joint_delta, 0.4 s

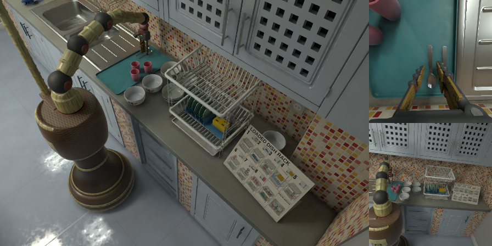R joints -15 58 14 48 1 65 15, 775 211 43, -10 0 -100, 1 100 -1, 34. Torso joints 267. Base. Camera -260 -1282 1424, 43 44 -79, 71 -70 0

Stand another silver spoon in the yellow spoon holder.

R501524498484500493499486 B500500500
